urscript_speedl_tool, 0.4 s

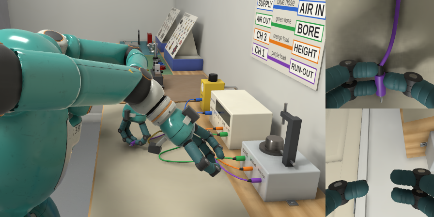R 119 337 601, 73 67 -12, 14 3 99, 23, tips 0 -21 130, 12 19 130, -12 20 131. L -87 502 1033, 0 100 -1, 79 0 -61, 5, tips 0 12 128, 12 -10 129, -12 -10 130. Base. Camera 512, 1 34 94, 100 -2 0

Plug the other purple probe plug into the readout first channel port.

speedl(in_tool([0.000, 0.000, 0.000, 0.00, 0.00, 0.00]), a=5) # right
rq_move(208) # right
set_thumb([0.000, 0.000, 0.000]) # right
set_index([0.000, 0.000, 0.000]) # right
set_middle([0.000, 0.000, 0.000]) # right
speedl(in_tool([0.062, 0.013, -0.164, -0.17, 0.02, -0.76]), a=5) # left
rq_move(255) # left
set_thumb([0.000, -0.003, 0.000]) # left
set_index([0.000, 0.004, -0.001]) # left
set_middle([0.000, 0.003, -0.002]) # left
set_base([0.000, 0.000, 0.000])
